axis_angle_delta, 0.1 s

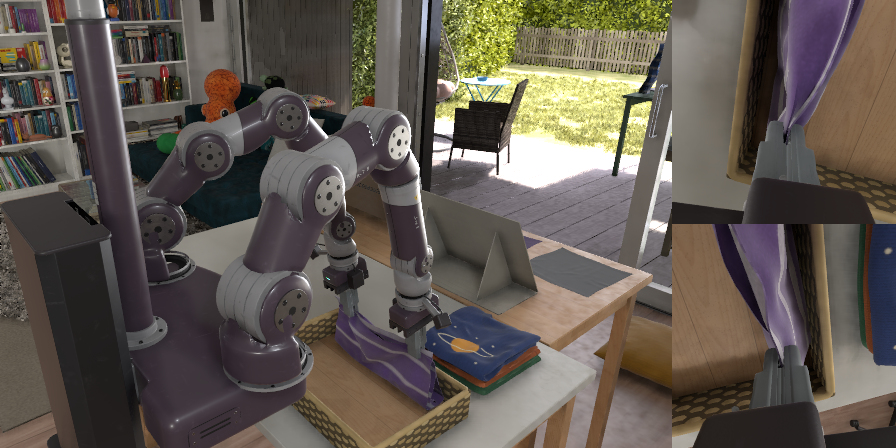R 445 -139 938, 16 2 -99, 99 -1 16, 3. L 451 73 933, 14 -4 -99, -99 1 -14, 4. Base. Camera -283 -761 1602, 59 71 -38, 77 -64 0

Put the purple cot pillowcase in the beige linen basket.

right position: -1.6 0.1 -1.9; rotation: 0.70 -0.71 -0.01 0.7; gripper: 0.0
left position: -1.6 0.0 -1.8; rotation: -0.56 -0.77 -0.31 0.4; gripper: 0.1
base: 0.0 0.0 0.0
